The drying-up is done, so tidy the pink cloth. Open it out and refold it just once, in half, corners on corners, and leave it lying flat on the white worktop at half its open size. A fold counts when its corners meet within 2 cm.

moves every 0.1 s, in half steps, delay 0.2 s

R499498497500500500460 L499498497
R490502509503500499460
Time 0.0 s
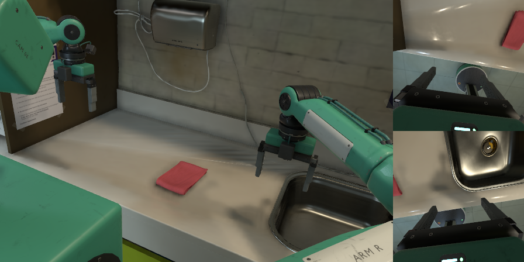C525 R565611417500600500590500457110e590568329 L419590469500600500590500457110e336548427

R476508529503500499460
R458514552505502498460
R443520572506504496473
R435524582508504497500
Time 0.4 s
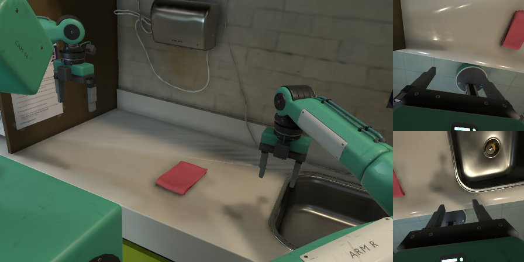C525 R560612423501600502590500457048e588568334 L419590469500600500590500457110e336548427

R434526584508502497500e452504582
R434528584508502497500e447502580
R435528582509502495500
R435528582510504496500
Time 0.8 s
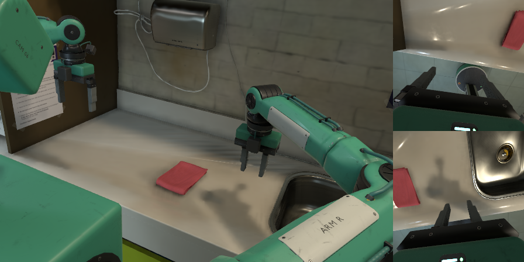C525 R549617438504600506589499455042e581569346 L419590469500600500590500457110e336548427

R434528584510504497500
R435528582510504497500
R435530582509502495500
R435532582509502495500e417516568
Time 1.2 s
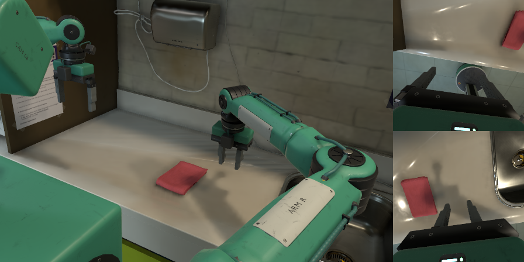C525 R535623456506599511588500453042e569572362 L418590469500600500590500457110e336548427

R438532581508502497500e412518564
R440536580510504497500e406522564
R442542576510504496500
R448544565
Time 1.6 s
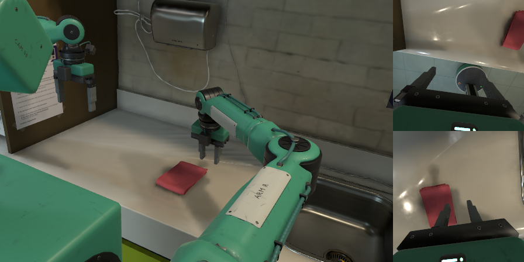C525 R522630474509598516587500451042e552575376 L418590469500600500590500457110e336548427

R458542550505500498500
R473532535
R483524521
R492512510503502499500
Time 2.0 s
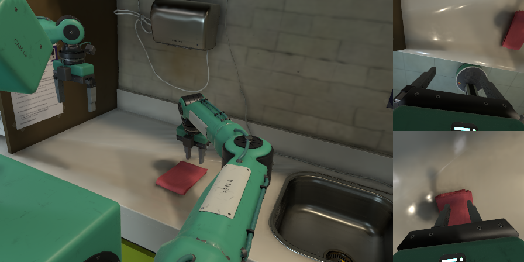C525 R511640487512597520587500450042e533581386 L418590469500600500590500457110e336548427

hold
hold
hold
hold
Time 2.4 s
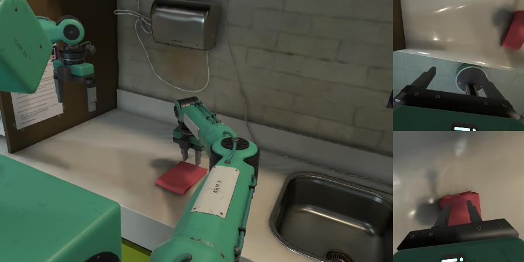C525 R510642489512597521586500449042e527583388 L418590469500600500590500457110e336548427

hold
R501496496
R502496494
hold
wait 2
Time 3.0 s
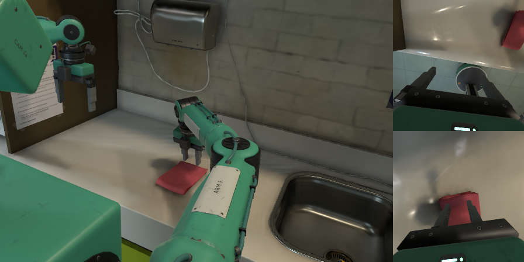C525 R510642489512597521586500449042e528583388 L418590469500600500590500457110e336548427

hold
R501510498503498499500
R503522499
R505528498503500497500
R506524500503500497500
R504516500503500499500
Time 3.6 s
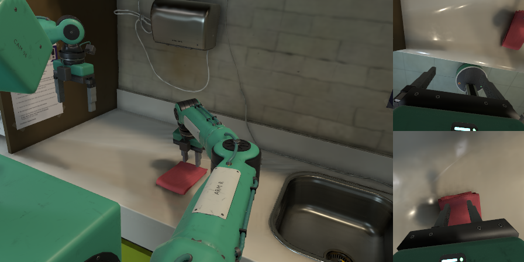C525 R510644490513597522587500450042e528585388 L418590469500600500590500457110e336548427

R503508499
R501504496
R501504496
R501504496
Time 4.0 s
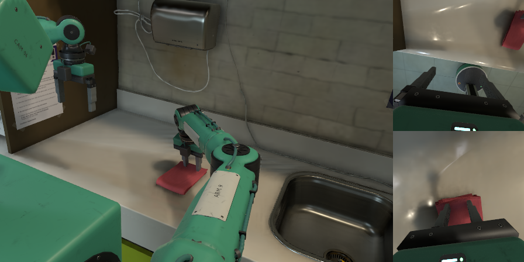C525 R511648490514596523587500450042e528587388 L418590469500600500590500457110e336548427

R501504498
hold
R501502498
hold
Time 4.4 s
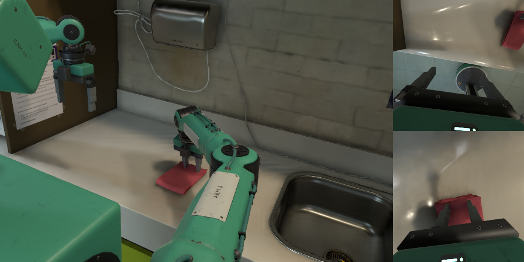C525 R511649490514596523587500450042e528588388 L418590469500600500590500457110e336548427

R501504496
hold
hold
hold
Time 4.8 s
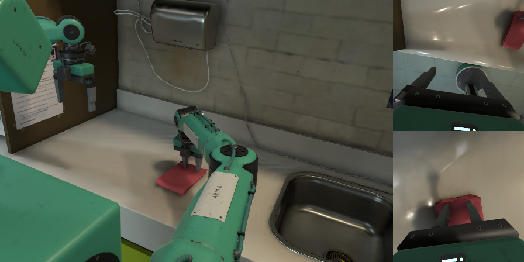C525 R511650490514596523587500450041e528588388 L418590469500600500590500457110e336548427

R504502491497498503500
R507504481493498506500
R513506468486496509500
R515508457480492512500
R516508455478492511500
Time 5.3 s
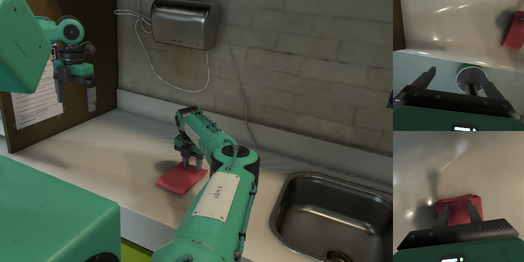C525 R512650489511597521587500451041e530588387 L418590469500600500590500457110e336548427

R511508461481494510500
R509508473486498507500
hold
hold
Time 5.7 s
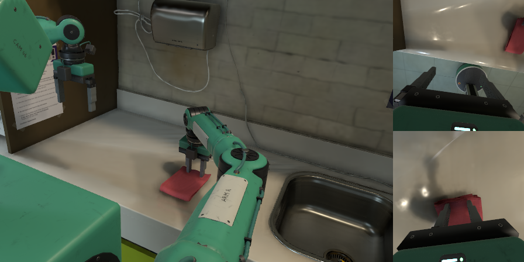C525 R514650481504600508589500455041e532589386 L418590469500600500590500457110e336548427

R500508494499500502495
hold
hold
R500508494498500499495
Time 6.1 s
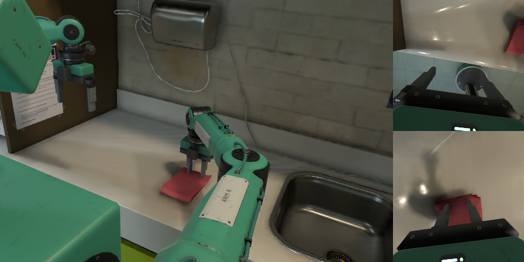C525 R514650481503600507589501455040e533589386 L418590469500600500590500457110e336548427

hold
R500508496500500500495
R501508496499500502500
R501508496499498502495
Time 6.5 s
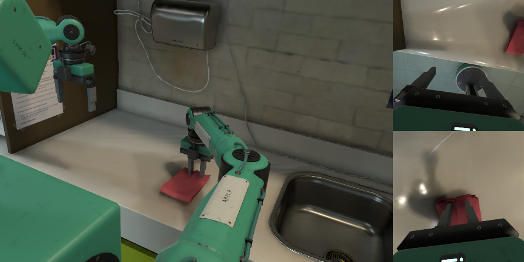C525 R514650481504600507589500455027e533589386 L418590469500600500590500457110e336548427

hold
R500508496500500500495
hold
R501506496499500502495
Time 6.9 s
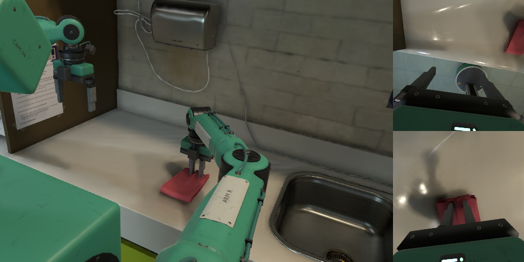C525 R514650481503600507590500456023e533589386 L418590469500600500590500457110e336548427

hold
R500508496499500502495
hold
R501508496498500499497
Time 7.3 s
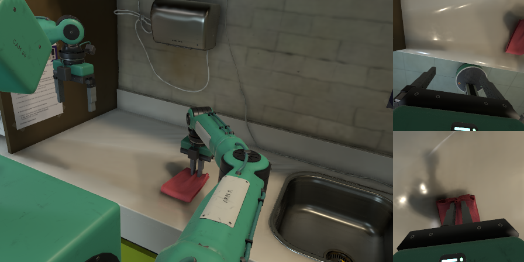C525 R514650481503600507590501455015e533589386 L418590469500600500590500457110e336548427

hold
hold
hold
R501508496500500500497
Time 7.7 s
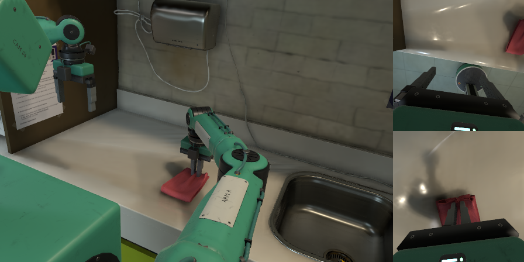C525 R514650481503600507589500455010e532589386 L418590469500600500590500457110e336548427

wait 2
R501506496499500502500
R500490496502500501500
R497472490504500500500
R495448481508500497500
R488422470510500496500
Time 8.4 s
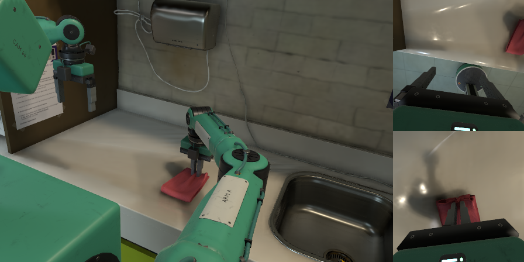C525 R514649481503600508590500455009e535588385 L418590469500600500590500457110e336548427

R483408457515500495500
R474414442520500493500e566450464
R469428432524500494500e568454458
R464440423524500494500
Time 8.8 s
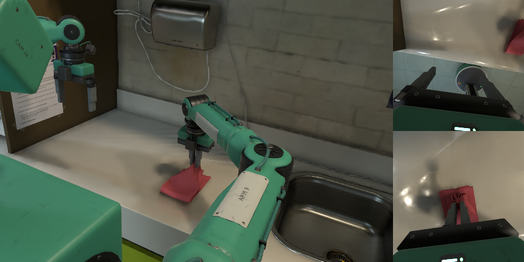C525 R512636475506599515590501456009e544582381 L418590469500600500590500457110e336548427

R460454417524500494500
R458466412524500494500
R456484409524500494500
R458506412525500497500e536498469
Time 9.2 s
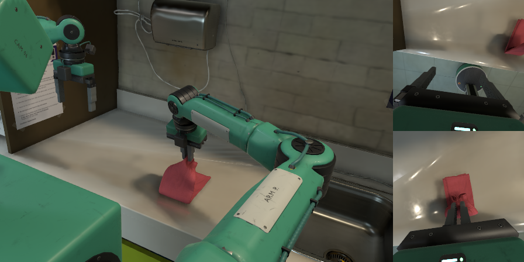C525 R504623460511594532590504456009e558573372 L418590469500600500590500457110e336548427

R461530415527500498500e529508475
R463546421529498498500
R464560428527498498500
R466568433526498500500
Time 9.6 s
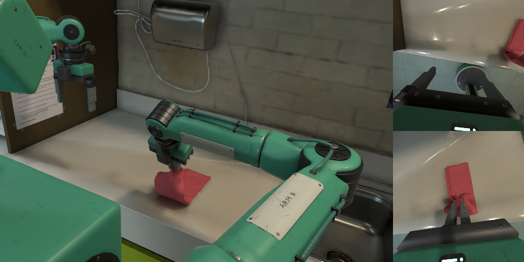C525 R494625440514585551590511458009e566574365 L418590469500600500590500457110e336548427

R472570441523500501500
R479562455517500500500
R487550469511498500500e497540501
R490534481508498501500e497524501
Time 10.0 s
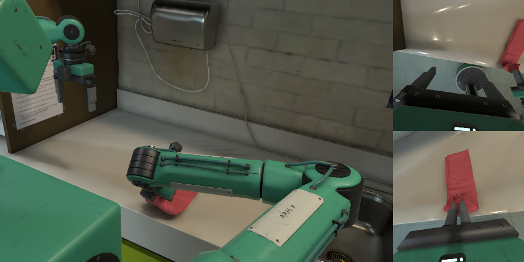C525 R489637429513575564591517461009e567582364 L418590469500600500590500457110e336548427

R494522487e498520499
R499508493502500501500e498512499
R501500496e498504499
hold
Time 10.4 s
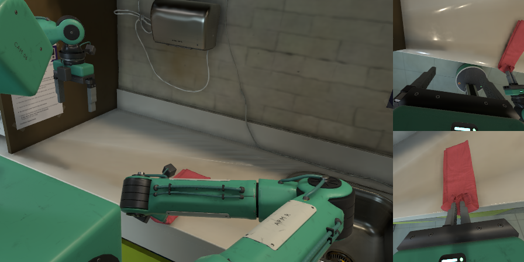C525 R486645424512571569591520463009e567589365 L418590469500600500590500457110e336548427

hold
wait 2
R503500499
hold
hold
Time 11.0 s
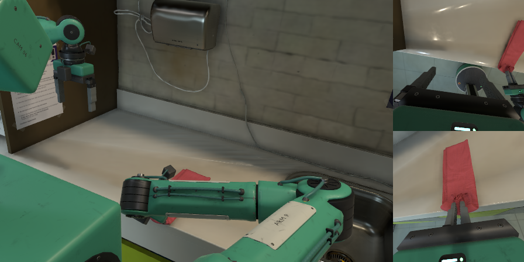C525 R486646424512571569591520463009e567589365 L418590469500600500590500457110e336548427

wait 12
R501498498501500498516
hold
hold
hold
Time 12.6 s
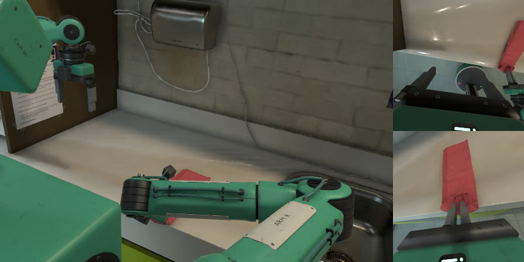C525 R486646424513571569591520463019e567589364 L418590469500600500590500457110e336548427

R500492496501502503500
R497472490499506504500
R496450488494512509500e499474504
R498436495490524515500e493474508
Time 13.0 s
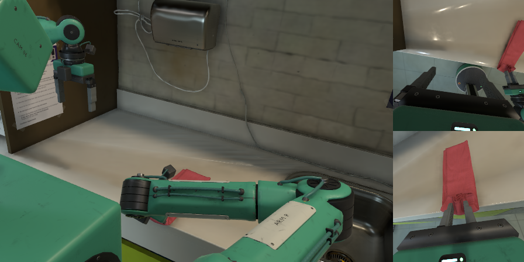C525 R486645424513571569590520462025e567589365 L418590469500600500590500457110e336548427

R501438507486536525500e490482509
R512452530484546530500e487490512
R520468553481550531500
R527474573481550531500
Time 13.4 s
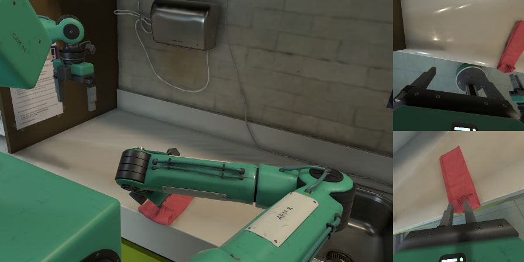C525 R486633424516578560578528444025e566584366 L418590469500600500590500457110e336547427

R529478583481550531500
R529490583481548531500
R528496582481548531500e469512524
R528504580482550529500
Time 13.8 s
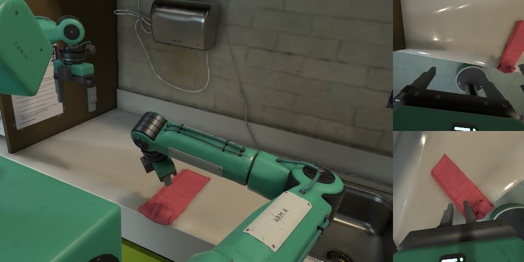C525 R491628440516589542545531416025e562586369 L418590469500600500590500457110e336548427

R529512578482550529500
R527526578482550529500
R528532580484548530500
R528540582483548532500
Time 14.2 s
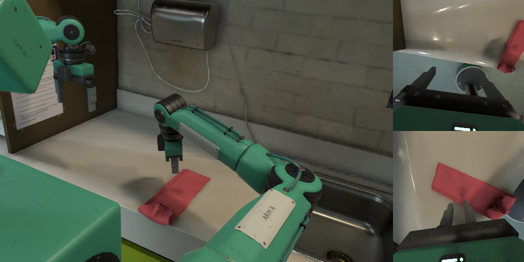C525 R498631460506597522501522403025e552590376 L418590469500600500590500457110e336548427

R528546582484548530500
R524544570486540525500
R518536552491530518500
R514526536494522510500
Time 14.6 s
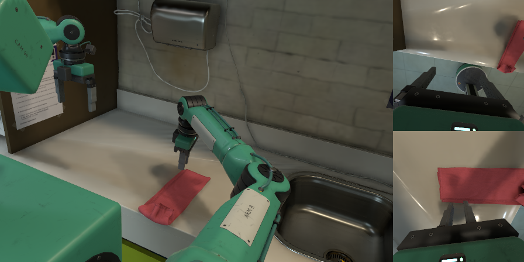C525 R503640477490599510466506406025e538595383 L418590469500600500590500457110e336548427

R509516521498514506500
R505506509
hold
R501498498500500500500
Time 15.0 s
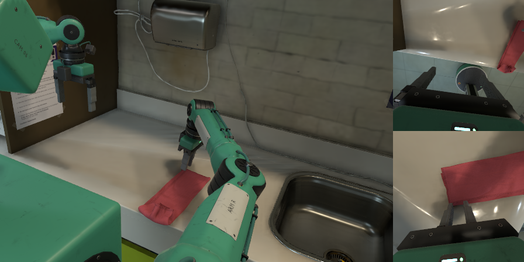C525 R505644483485599508455500411025e530595386 L418590469500600500590500457110e336548427

hold
hold
R501500496
R504510495
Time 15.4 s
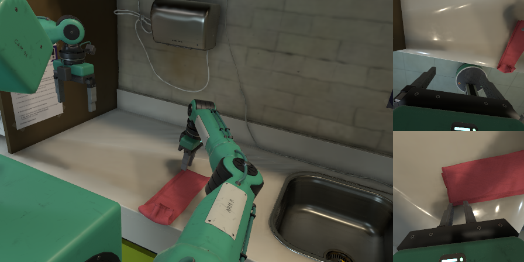C525 R505644483485599508455500411025e529595387 L418590469500600500590500457110e336548427

R506522496
R506528496
R503526497
R501518496
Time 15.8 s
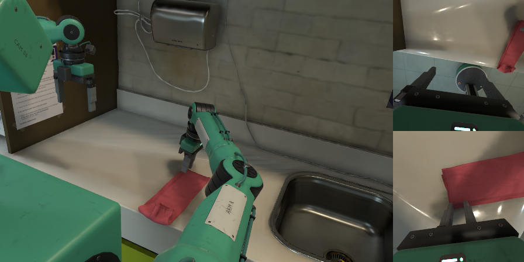C525 R506648483485599508455500411025e529597387 L418590469500600500590500457110e336548427

R500508496
R500504496
hold
hold
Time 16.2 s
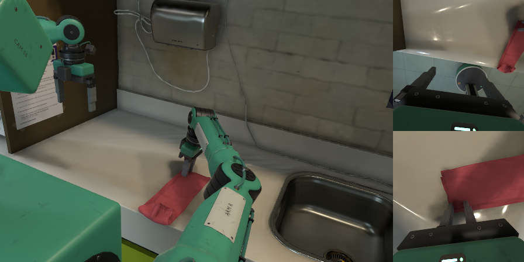C525 R506651483485599508455500411025e528598387 L418590469500600500590500457110e336548427

R500504496
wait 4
R500504496503500499500
hold
R501504496503500499500
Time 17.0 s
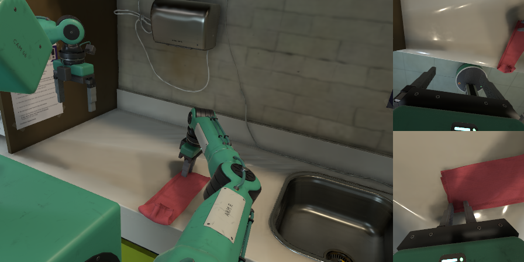C525 R506651483485599508455501411025e528598387 L418590469500600500590500457110e336548427

hold
hold
hold
R500504496502500501500
R500504496503500499500
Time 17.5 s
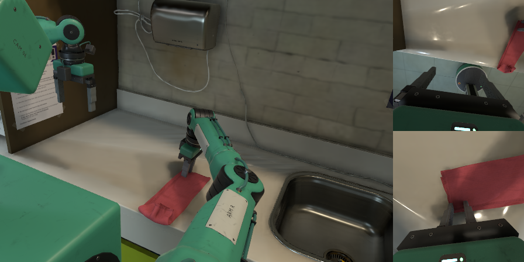C525 R506651483486598510455503411025e530599386 L418590469500600500590500457110e336548427

hold
hold
R501504498500500500495
hold
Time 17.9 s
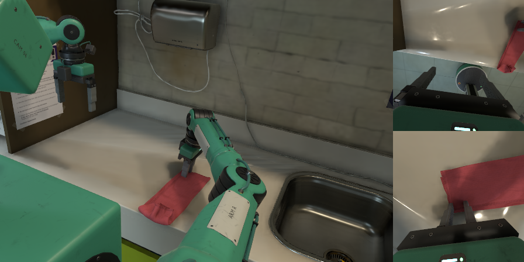C525 R506651483487598512455504411025e531599385 L418590469500600500590500457110e336548427

R500504496499500502495
R500504496499502502495
R500504496500502500495
R500504496500500500495
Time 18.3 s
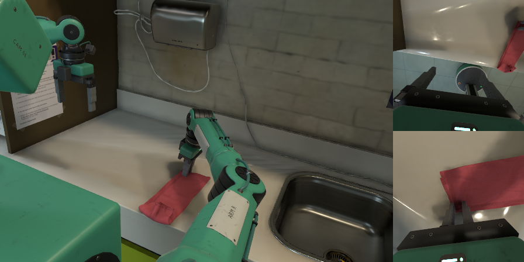C525 R506651483486598512455504411016e531599386 L418590469500600500590500457110e336548427

R500504494500500500496
hold
R500504496499500502497
hold
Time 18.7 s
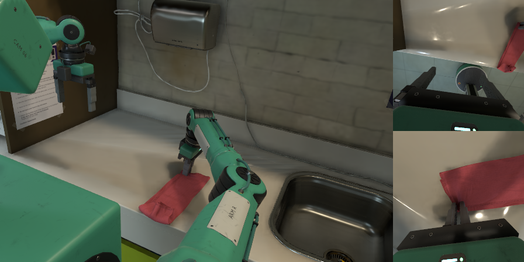C525 R506651483487598512455505411008e531599385 L418590469500600500590500457110e336548427

R500506496500500500497
hold
hold
R500506496497500501504
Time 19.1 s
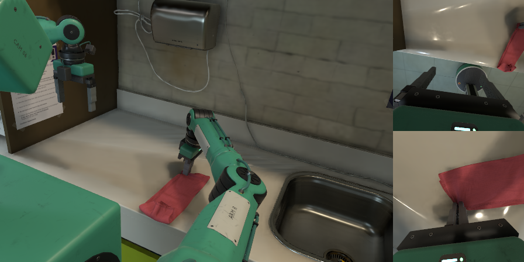C525 R506651483487598512455505411003e531599385 L418590469500600500590500457110e336548427

hold
hold
hold
hold
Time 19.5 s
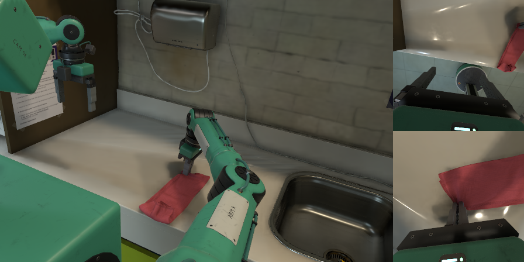C525 R506651484487598511455504411003e530599386 L418590469500600500590500457110e336548427

R506492491501498503500 L514506503500488500460
R511478489500498504500 L527516509497474501460
R520462488501498509500 L544526513495460502460
R525450486500498511500 L558534517495450502460
R528454483502498512500 L567540516496444500465e568496529
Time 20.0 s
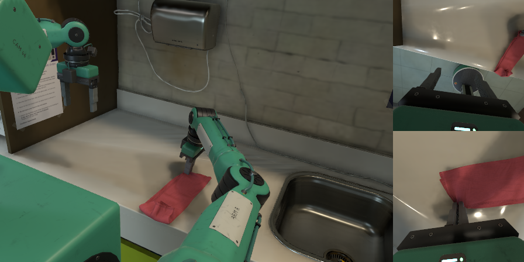C525 R508647482483598512456503410003e534599384 L423593471500600498596500472067e341547429

R528464483502498512500 L574544514494444500500e572498529
R532474480506498517500 L585550513494450500500e582504531
R532480480511496522500 L596556513496456499500e592512534
R536488480513498522500 L604560509498460499500e595518531
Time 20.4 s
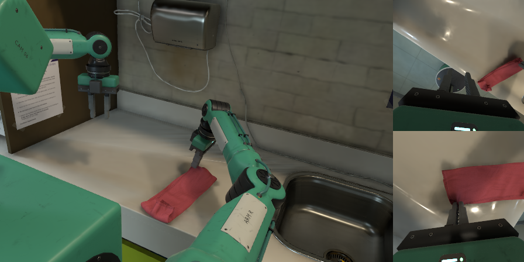C525 R513640480476596512457501410003e540598382 L436601475501600493600500507032e351547434

R533488481513498522500 L607560506497462497500e598522528
R533490481511498522500 L606560504497464497500
R534492479511498522500 L607558502497464497500
R533492481512498520500 L608556498497464497500
